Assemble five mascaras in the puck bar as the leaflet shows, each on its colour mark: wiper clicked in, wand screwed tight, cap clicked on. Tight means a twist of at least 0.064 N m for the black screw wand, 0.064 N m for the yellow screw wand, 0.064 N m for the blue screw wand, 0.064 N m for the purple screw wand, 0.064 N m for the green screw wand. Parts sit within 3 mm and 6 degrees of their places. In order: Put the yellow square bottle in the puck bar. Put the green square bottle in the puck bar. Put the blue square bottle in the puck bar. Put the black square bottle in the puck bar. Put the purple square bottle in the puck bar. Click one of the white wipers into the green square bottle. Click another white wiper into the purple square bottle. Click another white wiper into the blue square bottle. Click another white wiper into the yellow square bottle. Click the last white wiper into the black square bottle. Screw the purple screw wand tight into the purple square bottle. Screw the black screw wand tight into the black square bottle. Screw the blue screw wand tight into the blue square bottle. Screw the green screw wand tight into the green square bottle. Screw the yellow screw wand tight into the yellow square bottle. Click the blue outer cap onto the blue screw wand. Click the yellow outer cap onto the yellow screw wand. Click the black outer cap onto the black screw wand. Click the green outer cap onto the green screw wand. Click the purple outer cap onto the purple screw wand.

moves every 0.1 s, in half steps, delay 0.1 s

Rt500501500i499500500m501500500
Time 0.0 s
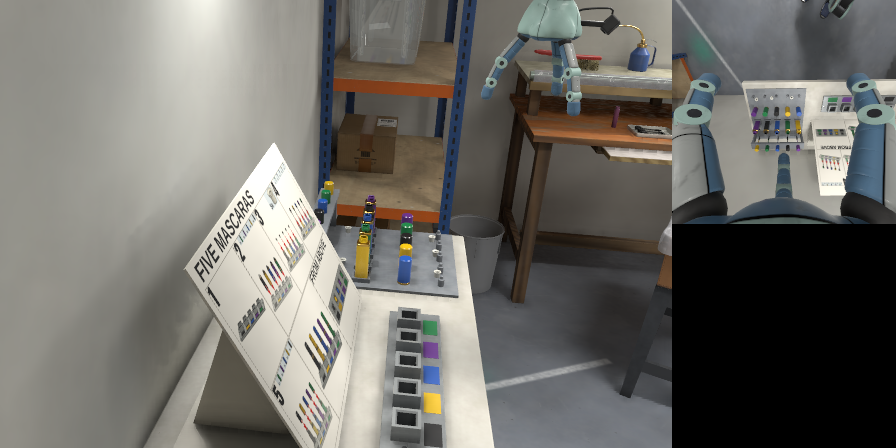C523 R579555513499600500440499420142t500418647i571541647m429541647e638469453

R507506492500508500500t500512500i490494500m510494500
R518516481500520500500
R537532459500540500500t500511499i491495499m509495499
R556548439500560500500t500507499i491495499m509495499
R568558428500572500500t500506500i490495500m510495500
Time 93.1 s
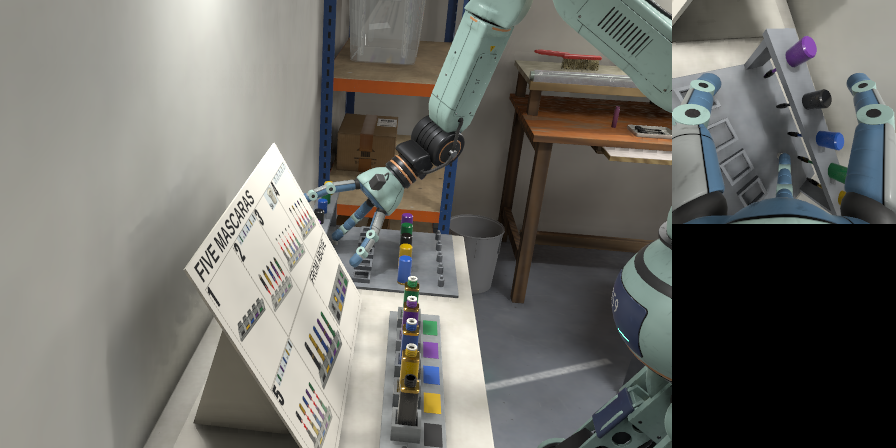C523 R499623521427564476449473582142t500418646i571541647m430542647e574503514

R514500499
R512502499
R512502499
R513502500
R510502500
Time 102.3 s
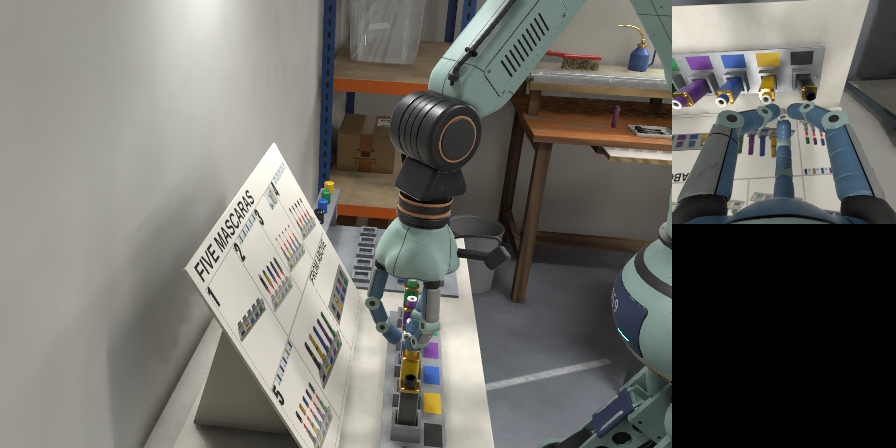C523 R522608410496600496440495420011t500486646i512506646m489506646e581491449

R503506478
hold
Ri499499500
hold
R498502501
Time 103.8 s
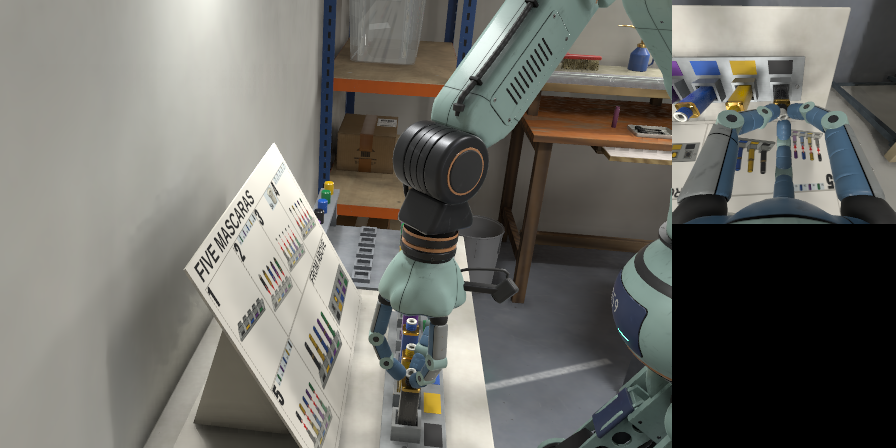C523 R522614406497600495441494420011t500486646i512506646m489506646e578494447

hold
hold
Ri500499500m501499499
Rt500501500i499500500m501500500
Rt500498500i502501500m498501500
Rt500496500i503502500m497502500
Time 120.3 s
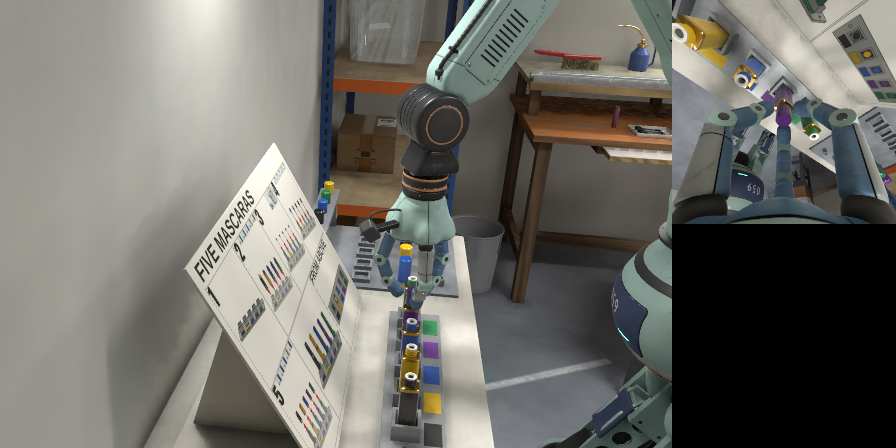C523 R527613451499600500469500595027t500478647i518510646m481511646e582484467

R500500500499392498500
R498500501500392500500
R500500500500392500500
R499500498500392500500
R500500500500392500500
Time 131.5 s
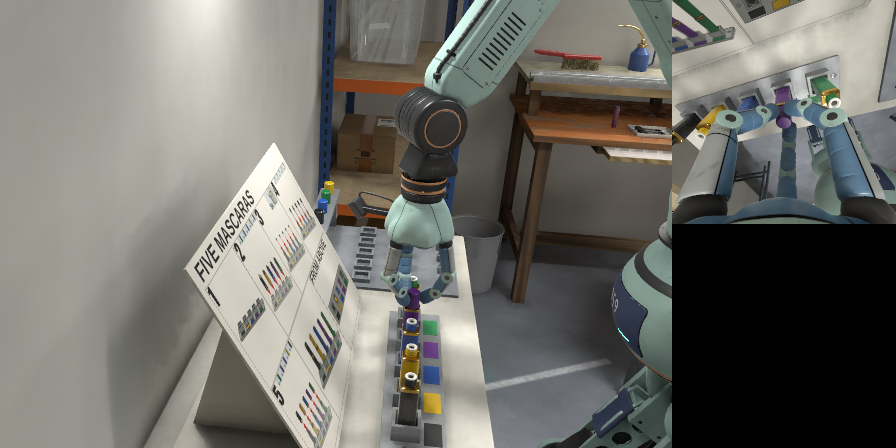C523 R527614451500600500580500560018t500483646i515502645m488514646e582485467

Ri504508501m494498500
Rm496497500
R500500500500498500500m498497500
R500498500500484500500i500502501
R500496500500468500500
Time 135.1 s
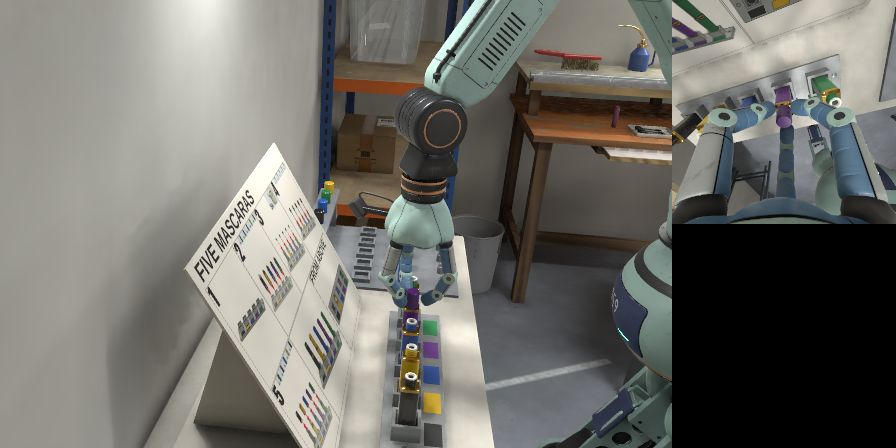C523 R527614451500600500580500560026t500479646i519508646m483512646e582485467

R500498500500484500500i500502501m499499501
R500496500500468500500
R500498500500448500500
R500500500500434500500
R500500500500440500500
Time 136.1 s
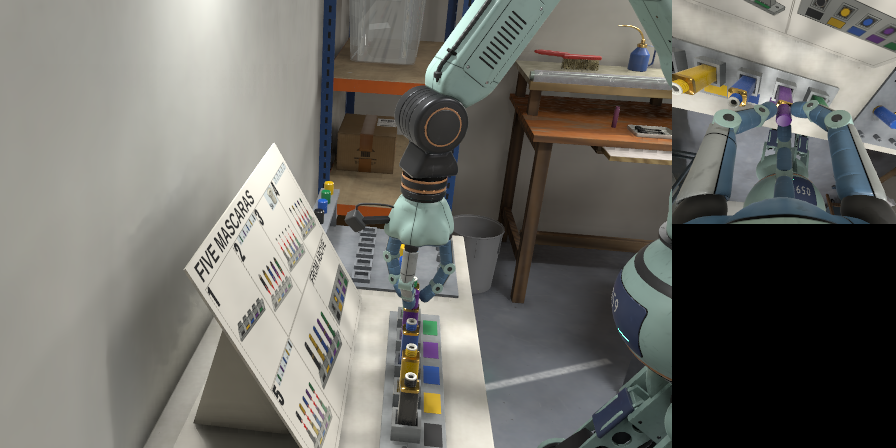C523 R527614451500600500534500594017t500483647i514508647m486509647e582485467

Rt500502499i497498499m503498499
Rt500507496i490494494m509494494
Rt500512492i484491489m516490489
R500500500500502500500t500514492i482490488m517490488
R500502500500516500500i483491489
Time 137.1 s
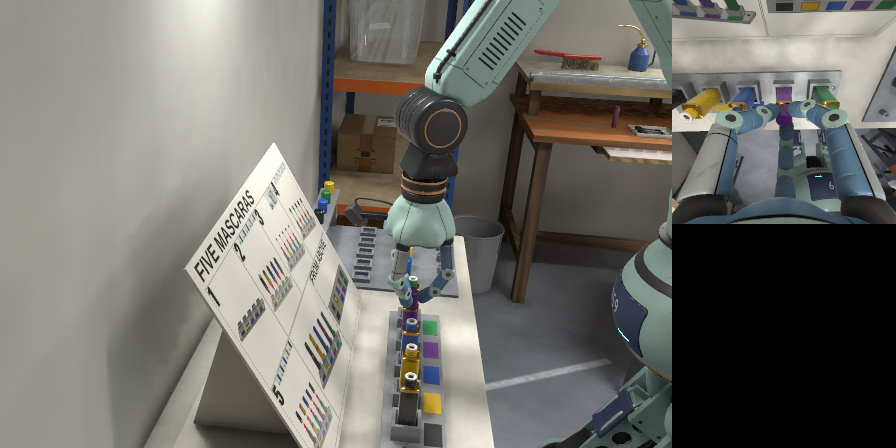C523 R527614451500600500570500571013t500486646i515504646m491510645e582485467

R498500501500524500500t500511495i482498491m508486493
Rt500512494i480498490m509484491
R500500500500502500500t500513493i480498490m511483490
Ri480499490m511482490
hold
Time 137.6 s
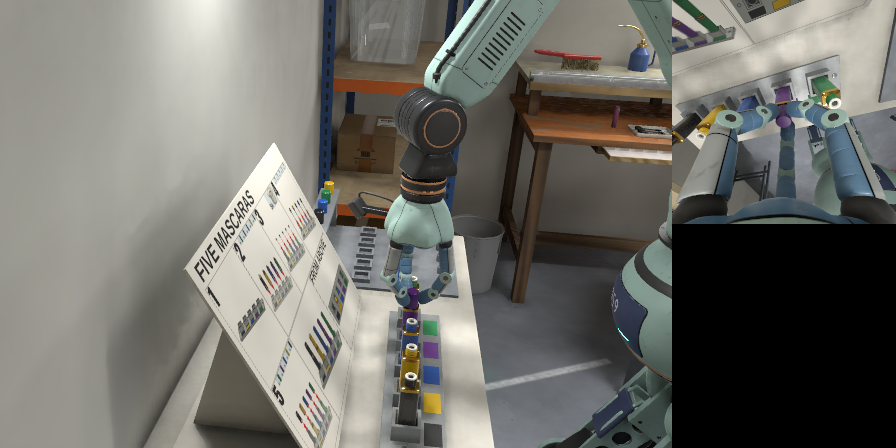C523 R527614451500600500580500560013t500486646i513503645m490511646e582485467

R500500500i480500491m510481490
hold
Ri480501491m510480490
hold
Ri479502491m510479490
hold
Rt501513494i479503491m509478490
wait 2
Rt501511495i482502493m509482491
Rt500505498i493500497m505493497
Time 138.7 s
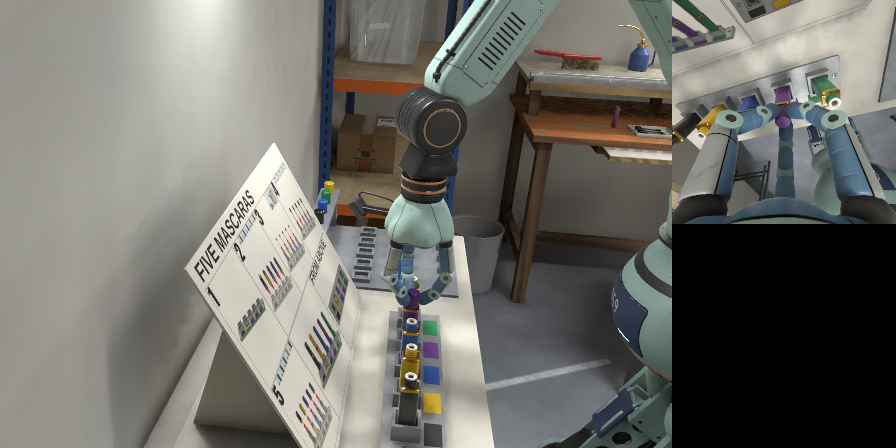C523 R527614451500600500580500560013t500485646i510508646m489509646e582485467

Rt500500499i502498500m500501500
Rt500498499i504499500m498502500
Rt500496500i505500500m495502500
Ri504500500
Rt500498500i504500500
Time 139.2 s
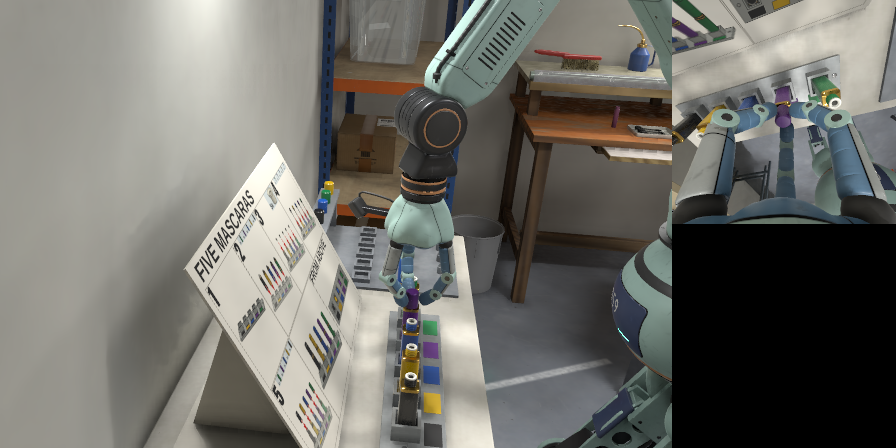C523 R527614451500600500580500560021t500481646i516507646m485512646e582485467

Rt500498500i503502500m497500500
Rm498499500
R500498500500486500500i501503500m498499500
R500498500500470500500t500499500i500502501
R500498500500452500500m499499500
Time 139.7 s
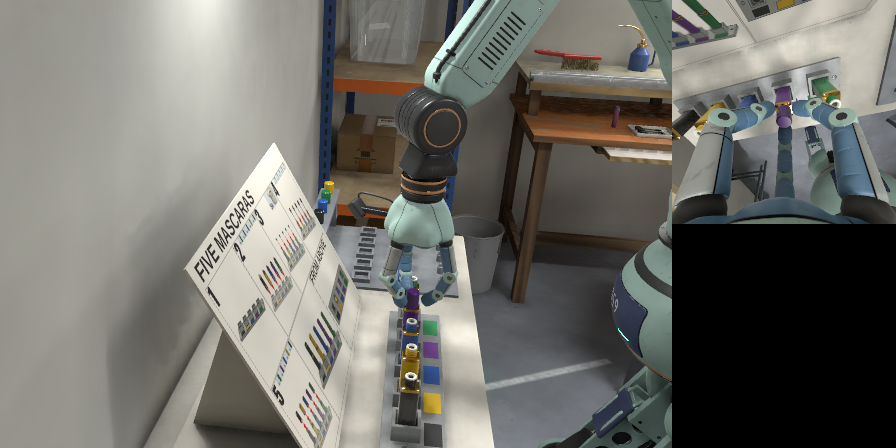C523 R527614451500600500573500568026t500479646i518510646m482512646e582485467

R500498500500436500500
R500500500500438500500
R500500500500452500500t500503500i497498500m502498500
R500500500500472500500t500504500i495497500m504498500
Rt500504500m504498500
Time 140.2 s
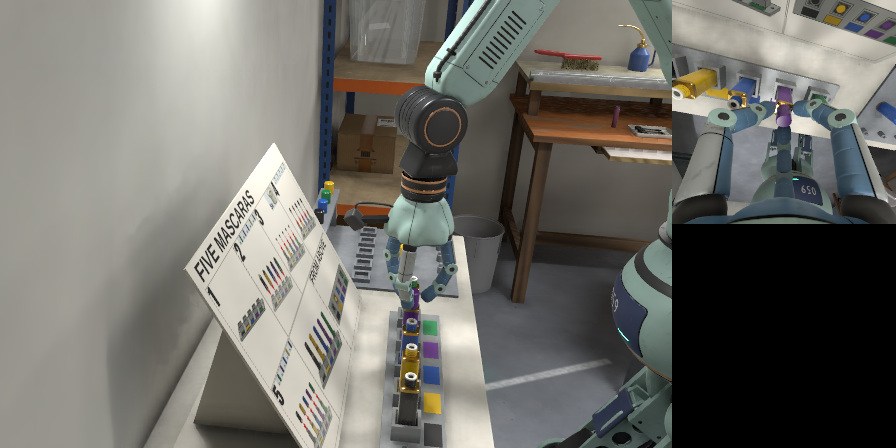C523 R527614451500600500535500594022t500481646i516509647m483510646e582485467

Rt500504500i495497500m504498500
Rt500504500i495497500m504498500
Rt500504500i497499500m502499500
Rt500503499i494497497m505497498
Rt500508495i488493492m512493493
Rt500513493i482489488m518489489
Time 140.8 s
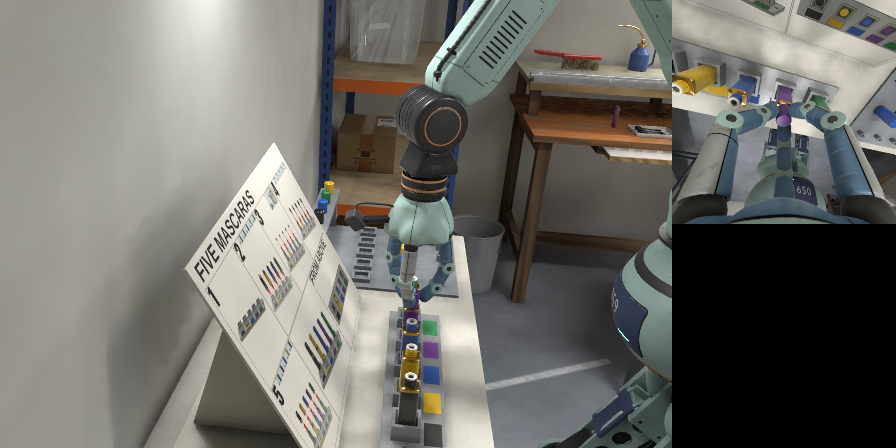C523 R527613451500600500535500594015t500484647i512507647m486508647e582485467

R500502500500512500500t500513493m518490489
R500504500500530500500
R500502500500550500500i483491490
R500502500500564500500m516490490
R500502500500562500500i482493490m514489491
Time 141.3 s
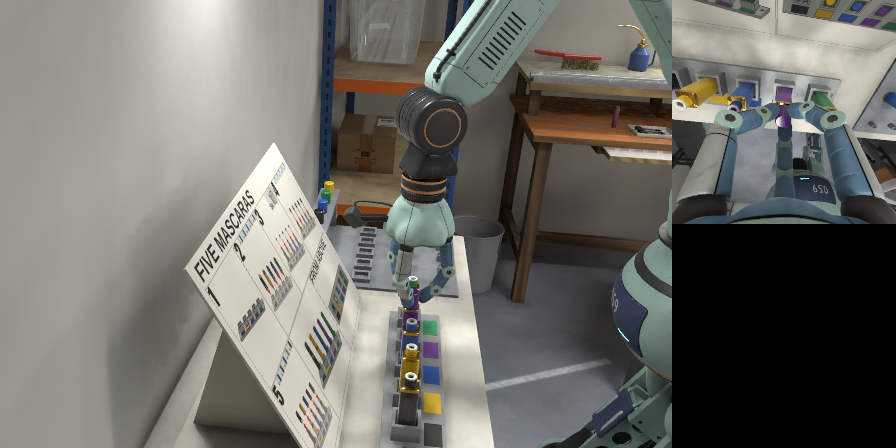C523 R527614451500600500559500581013t500485646i513504646m489509646e582485467

R500502500500548500500t500511495i482496491m511488493
R500502500500528500500t500512494i479497489m511485491
Rm510484491
Ri480498490m510483491
Ri480499490m510482490
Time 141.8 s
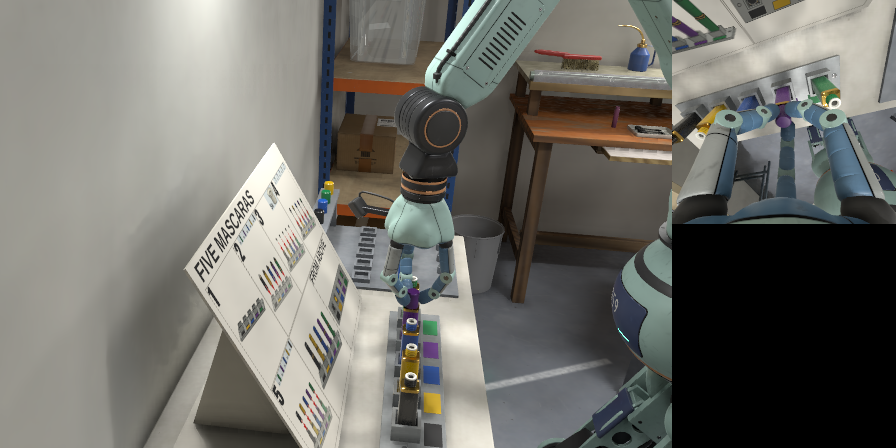C523 R527614451500600500580500560012t500485646i513502646m490511646e582485467

R500500500500502500500t500510495i483499492m509485492
Rt500504498i493500497m504494497
Rt500499500i501500500m500501500
Rt500497500i502501500m498501500
Rt500495500i504503500m496502500
hold
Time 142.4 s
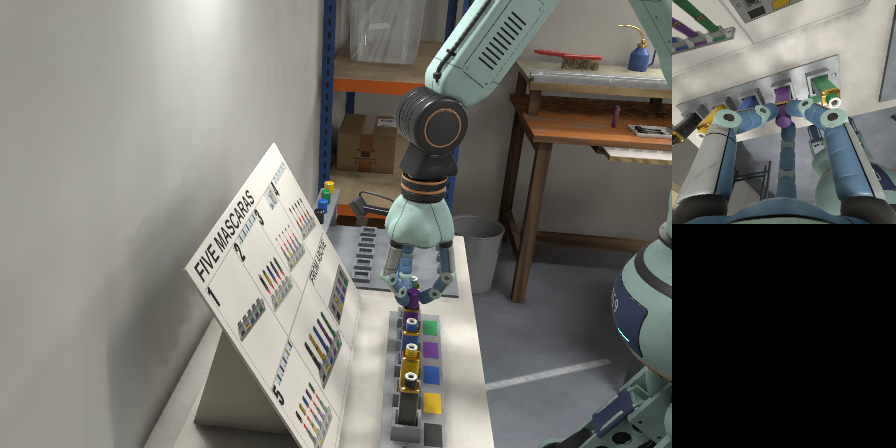C523 R527614451500600500580500560018t500482646i515503646m488513646e582485467

Rt500498500i503503500
Rt500499500i502504500m497499500
R500500500500498500500t500499501i502504501m496498501
R500500500500484500500i501504501m496497501
R500498500500464500500
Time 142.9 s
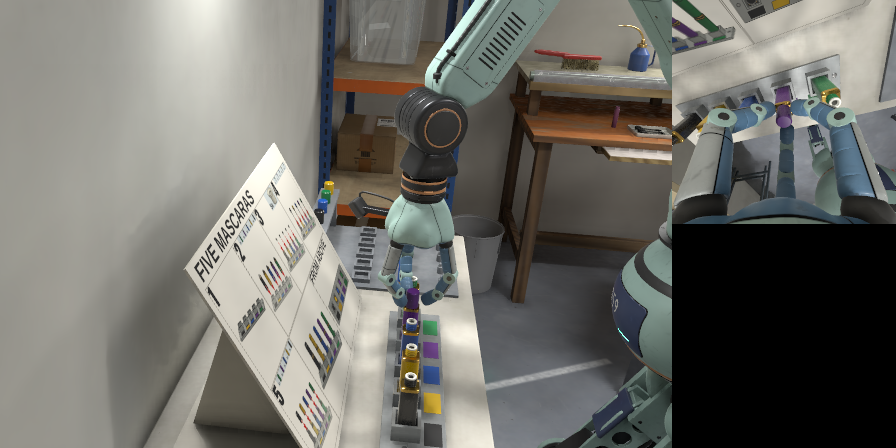C523 R527614451500600500579500561025t500479646i518508646m484512646e582485467

R500496500500440500500i500502500
R500498500500420500500
R500500500500410500500
R500500500500410500500
R500500500500424500500
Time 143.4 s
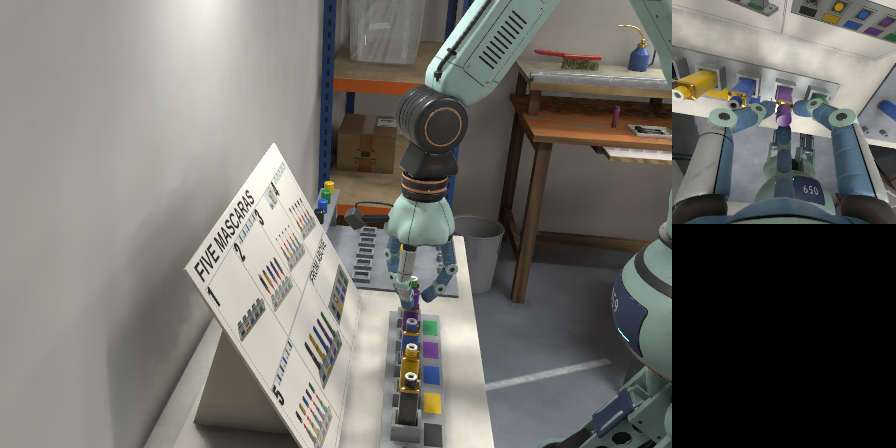C523 R527614451500600500524500597026t500479647i518510646m482511647e582485467

R500500500500442500500t500504500i497499500m503498500
R500500500500466500500t500505500i496498500m504497500
Rt500505500i496498500m504497500
Rt500505500i496498500m505497500
Rt500505500i496498500m505497500
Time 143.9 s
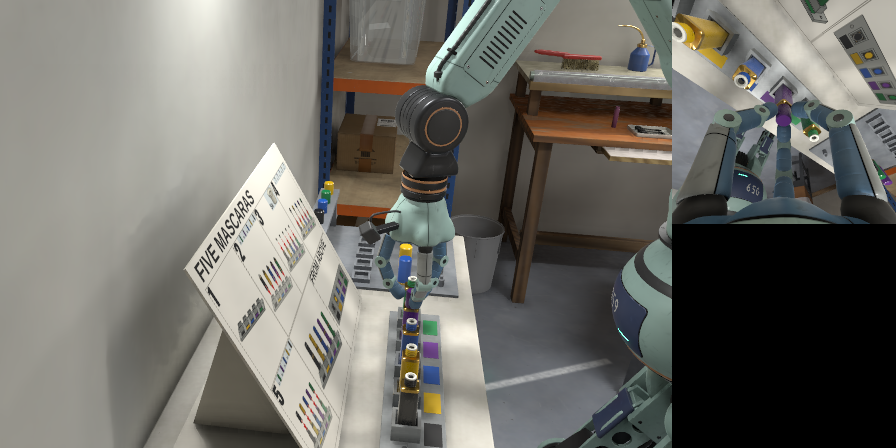C523 R527614451500600500488500599018t500484647i515509647m485508647e582485467

Rt500501500i496498500m501500500
Rt500505497i495497497m506496496
Rt500510494i488493493m513492492
Rt500512494i487492492m515491491
R500502500500514500500t500510495i488493493m513493493
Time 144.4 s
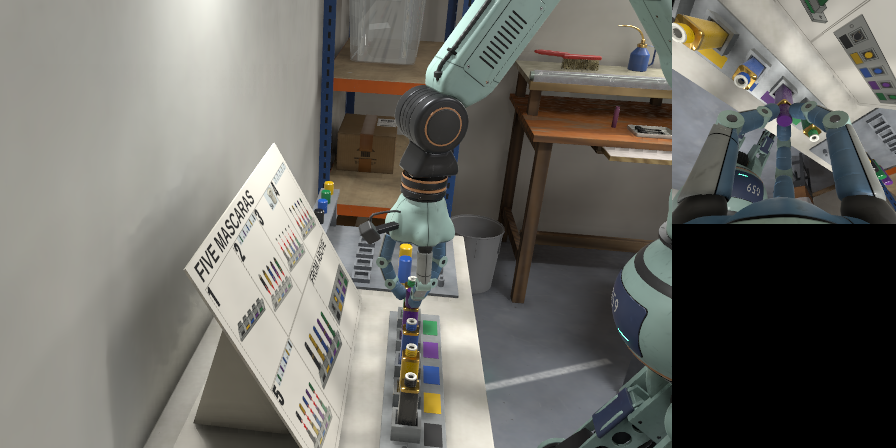C523 R527614451500600500488500599013t500486646i513508646m487507646e582485467

R500504500500536500500
R500504500500560500500
R500502500500580500500t500510495i486494493m512491493
R500502500500592500500t500512494i484494491m512488492
R498502501500594500500t500513494i481495490m512486491
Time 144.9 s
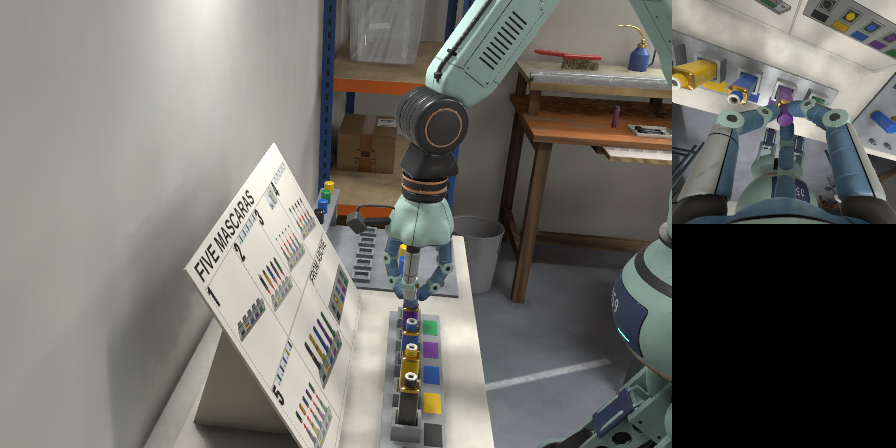C523 R527614451500600500546500589013t500486646i515503646m491511646e582485467

R498502501500578500500t500513493i479498489m511483490
R500502500500558500500t500512494i481501492m509482492
R500502500500534500500t500512494i480503492m508480491
Rt500513494i479504492m508477490
Ri480505492m508476489
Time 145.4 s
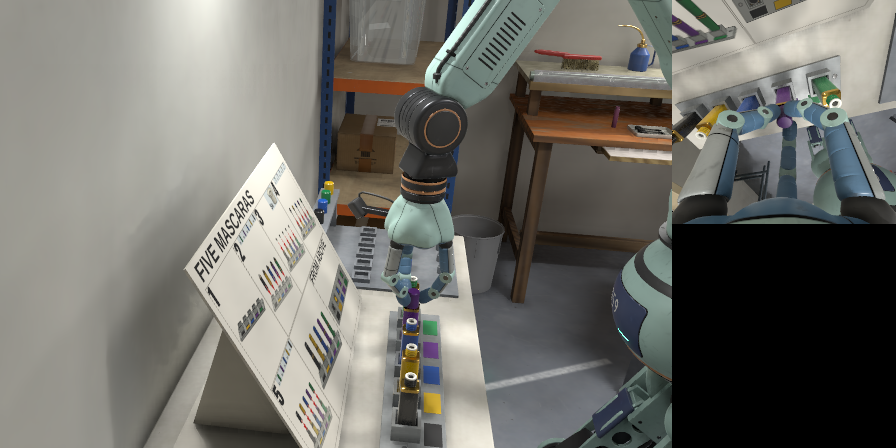C523 R527614451500600500580500560012t500487646i513501645m491513646e582485467

Rt501513493i480506492m508475489
hold
Rt501513493i481507493
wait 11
Rt501514493i481506492
Rt501514493
Rt501513493
Rt501513493
Rt501514493
Rt501514493
Rt501514493
Rt501514493
Rt501514493
Rt501514493
Rt501514492
Rt502514492
Rt502514492
Rt502514493
Rt502514493
Rt502514493
Rt502514493
Rt502514492
Rt502514492
Rt502514492
Rt502514493
Rt502514493
R500500500500502500500t502514493
Rt501510495i487503495m510485492
Rt500503499i496501499m502495499
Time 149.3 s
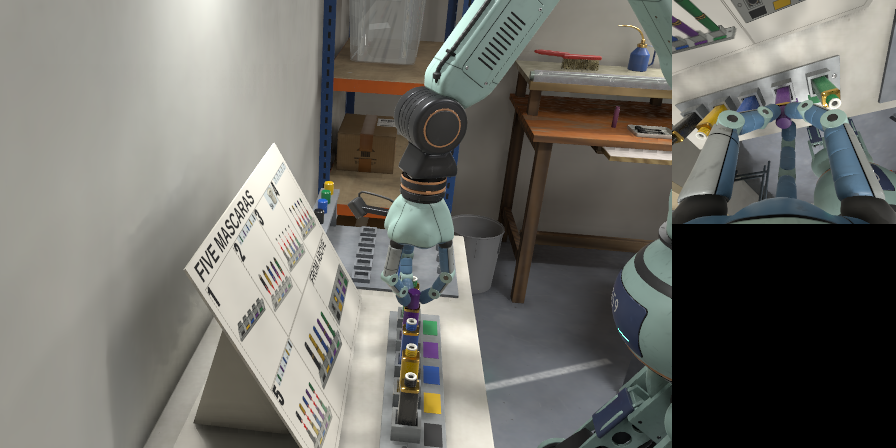C523 R527614451500600500580500560012t500487646i512503645m491513646e582485467

Rt500499500i501501500m499501500
Rt500497500i503502500m497501500
Rt500494500i504504500m495501500
Rt500492500i507507501m491501500
Ri505507501m492498500
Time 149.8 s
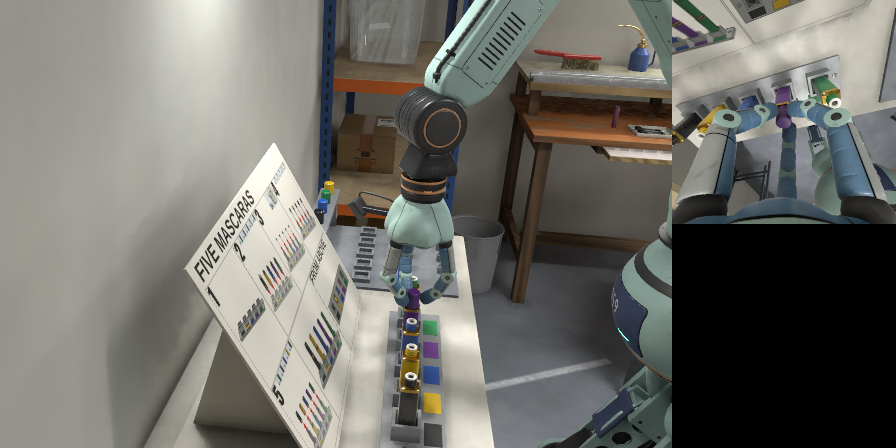C523 R527614451500600500580500560022t500481646i517506645m486515646e582485467

Ri503505501m494497500
hold
hold
R500496500
R500480503
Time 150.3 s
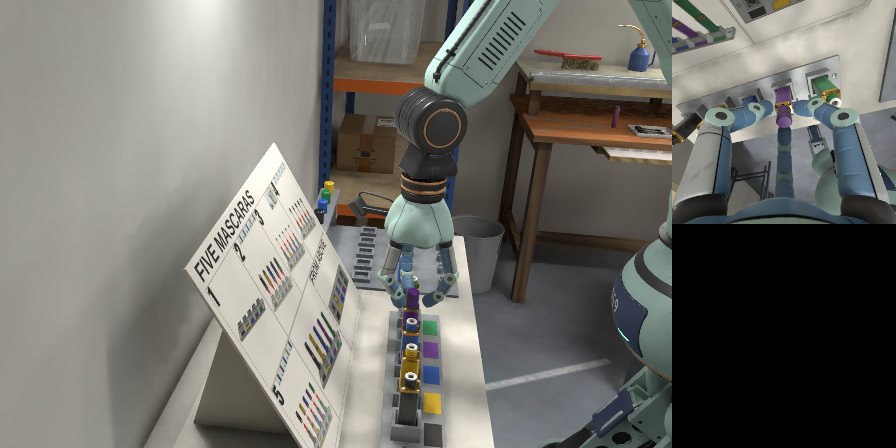C523 R527613451500600500580500560030t500477646i519511646m480512646e582485467

R496464508500494500500
R483450531500466500500
R471444555502434499500
R464454568502412499500
R464468571500402500500
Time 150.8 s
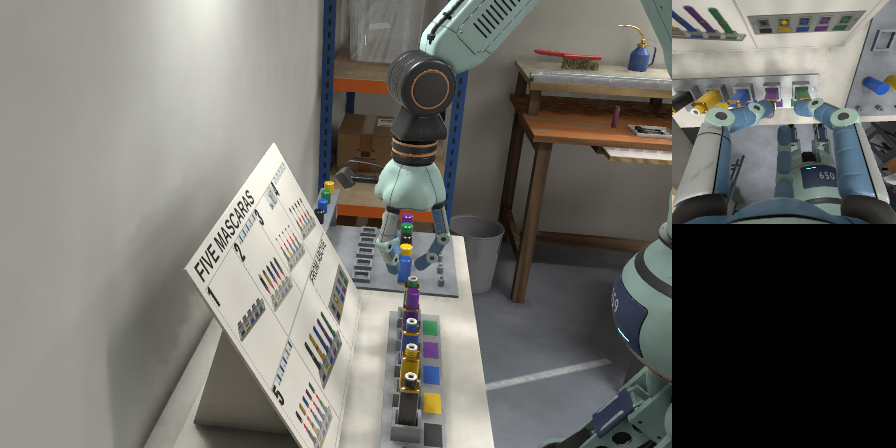C523 R522602461500600500548500588030t500477646i519511646m480512646e586481473

R462478569500396500500
R462482569502394499500
R464488565502396499500
R466492564500396500500
R466494564500394500500
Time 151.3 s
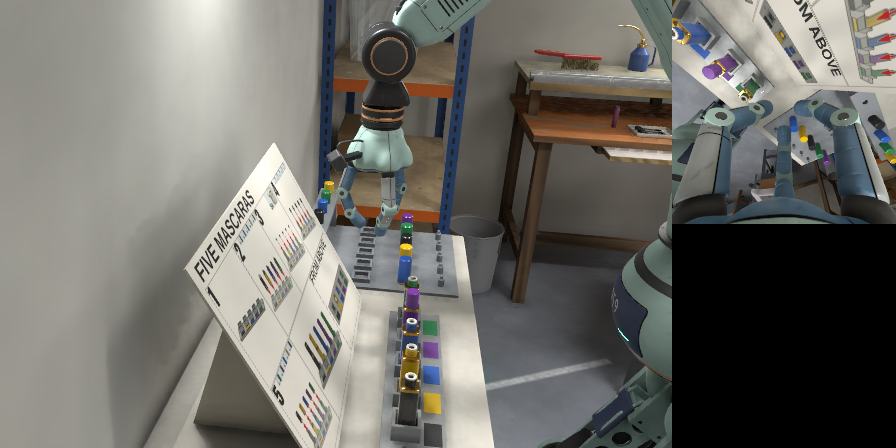C523 R512597480500600499455501589030t500477646i519511646m480512646e583483480

R468496563502394499500
R466498561500396500500
R466500561500396500500
R464504565501394502500
R466508567500396500500
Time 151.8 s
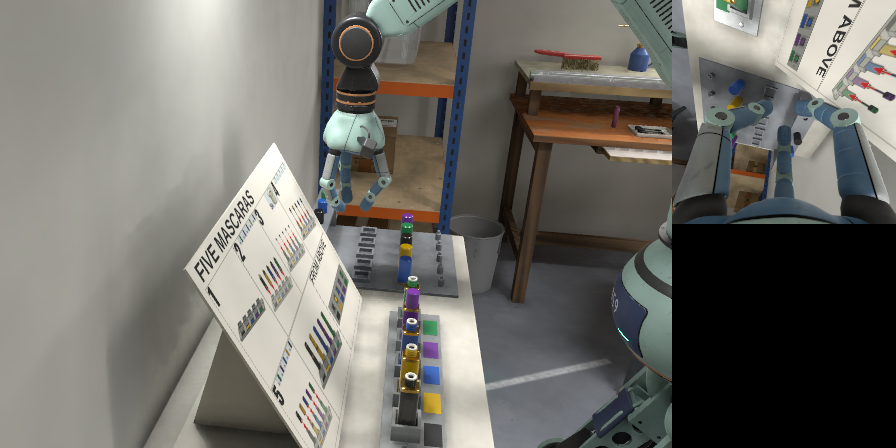C523 R503597497500600500401500512030t500477646i519511646m480512646e577489487

R462510569500396500500
R461518570502394499500
R461530570501400502500
R466538564501414502500
R479540544501442502500
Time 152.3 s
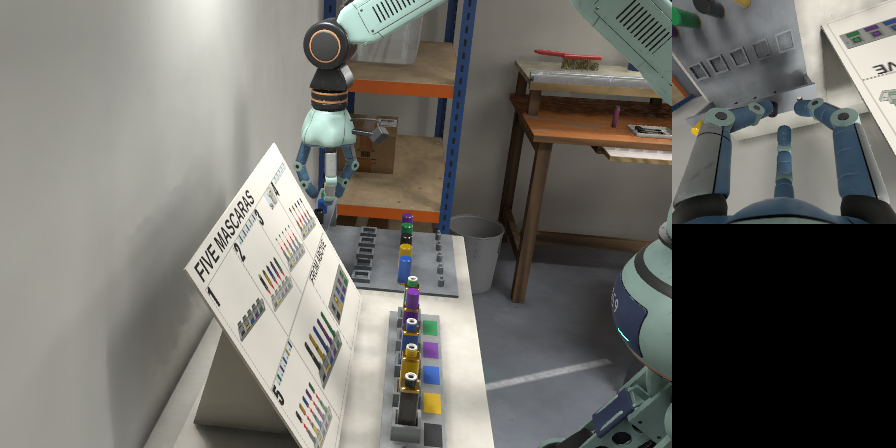C523 R493603516500600499430500429030t500477646i519511646m480512646e568500496

R489536521501470502500
R496520505501488502500
hold
hold
hold
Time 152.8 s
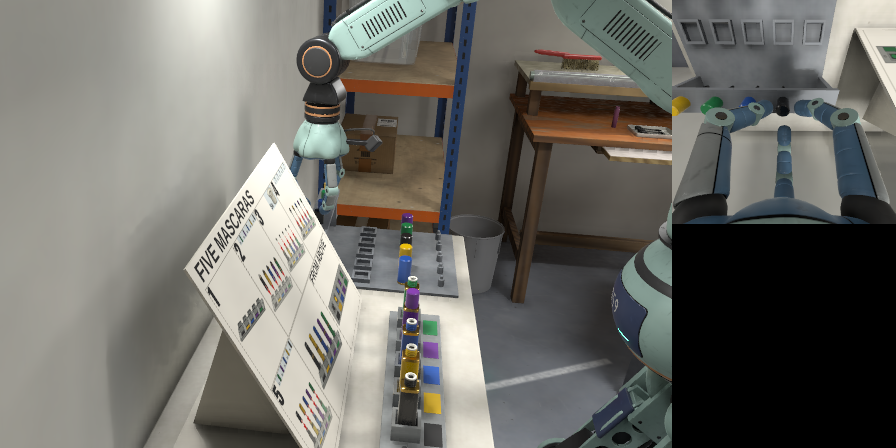C523 R492608518500600500441500419030t500477646i519511646m480512646e566504497

R500506503
R500512503t500505500i497498500m503498500
R500518503
R500520500t500505500i496498500m503498500
R500518500t500505500i496498500m504498500
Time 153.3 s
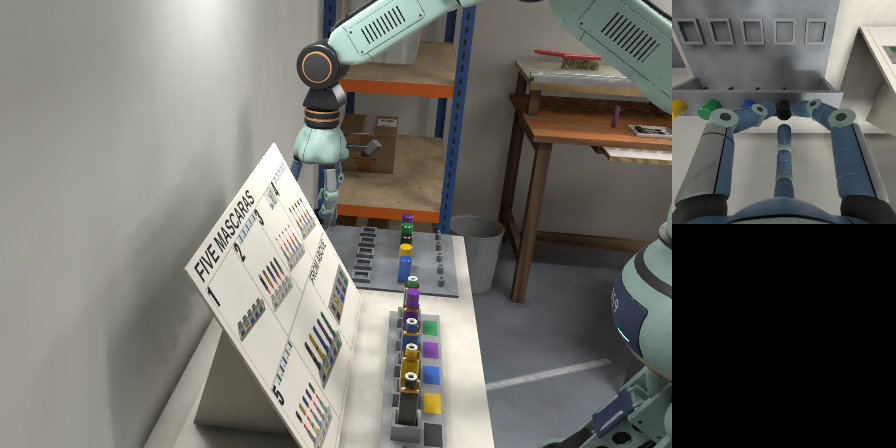C523 R492611519500600500441500419023t500482646i517509646m483510646e565505498

R500512500t500505500m503498500
Rt500505500i496498500m504498500
Rt500505500i496498500m504497500
Rt500502499i497499499m503498499
Rt500507496i491495495m509494495
Rt500512493i485491490m515491490
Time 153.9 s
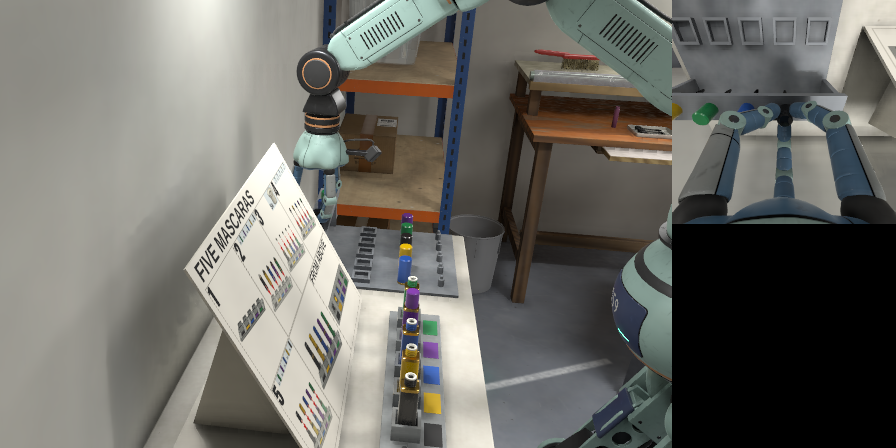C523 R492613519500600500441500419015t500486647i513508647m486508647e565506498

R500490500t500513492i484490489m517490489
R500474500t500513493i484491490
R500446500m516491491
R502424499t500512494
R503414490
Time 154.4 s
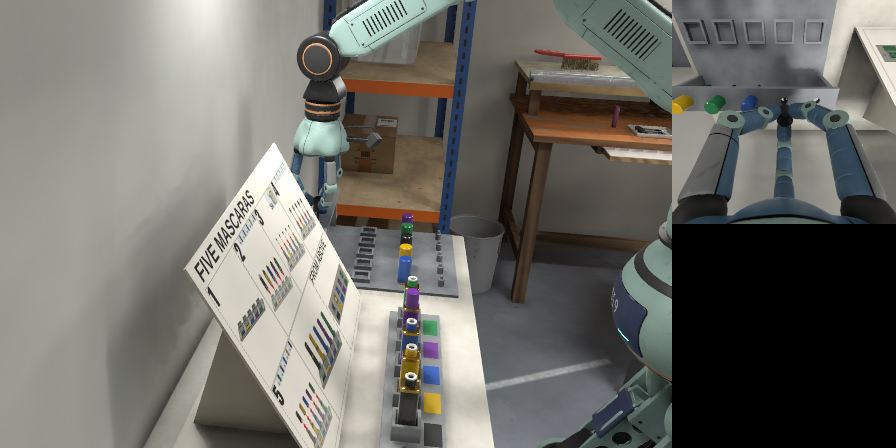C523 R492602519499600500441500419013t500487646i513507646m487508646e568501497

R507416477
R516430442
R527446406
R532460384
R533472376
